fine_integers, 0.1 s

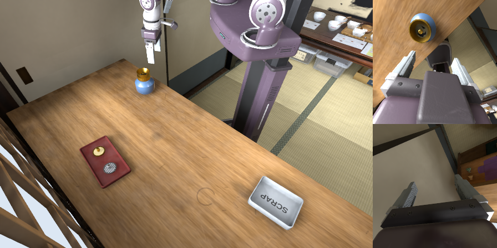R 318 -421 232, 26 -24 -94, -21 93 -29, 94. L 418 -30 170, 2 0 -100, -38 -92 0, 94. Camera 489 857 694, -17 -64 -75, -97 22 2
31779,-42114,23235,-3679,28610,-3970,9400,41814,-2956,16976,30798,-6149,278,9400

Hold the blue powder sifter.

33873,-41598,22959,-6658,25716,-7296,9400,42133,-2649,17102,29764,-9983,394,8900
